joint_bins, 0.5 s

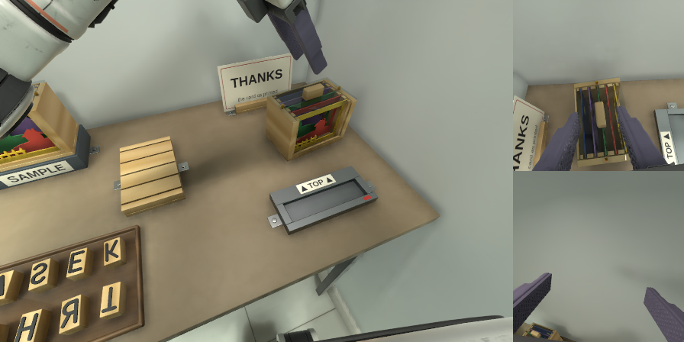R joints 151 -14 130 34 94 82 -20, 602 -60 609, 67 64 -37, 54 -77 -36, 128. L joints 95 0 -63 66 -94 80 -4, 545 -155 202, 21 -55 -81, -94 -35 0, 51. Torso joints 222. Camera 146 -10 386, 63 -8 -77, -13 -99 0

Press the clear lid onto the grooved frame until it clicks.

128 128 128 128 128 128 128 255 140 133 135 128 136 140 129 102 128
